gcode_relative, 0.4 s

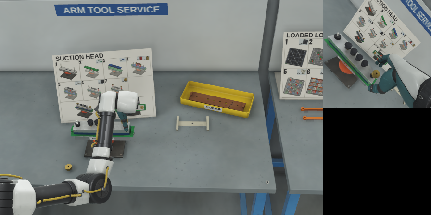R 564 -434 157, 0 1 -100, 97 26 0, 71, tips 15 6 125, 24 92 125, 7 92 125, -10 42 60, -22 40 54. Base. Camera -595 -686 1379, 71 6 -70, 4 -100 -5

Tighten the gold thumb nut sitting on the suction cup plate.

G91 G1 X11.7 Y3.4 Z-1.0 A0.0 B0.1 C1.5 S94.0
M100 (index) 0.8 -1.8 0.5
M100 (middle) 0.1 -2.2 0.2
M100 (ring) 0.1 0.1 1.9
M100 (little) 0.4 -0.7 3.0
